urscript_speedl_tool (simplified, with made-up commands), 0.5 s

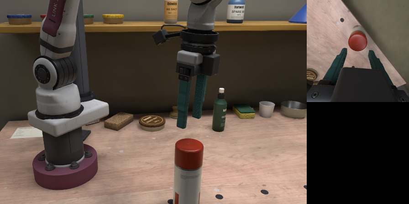R 76 219 521, -5 100 4, -60 0 -80, 51. Camera 448, 0 34 94, 100 -1 0

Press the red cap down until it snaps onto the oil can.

speedl(in_tool([-0.001, -0.001, -0.027, -0.01, 0.00, 0.00]), a=5)
rq_move(0)
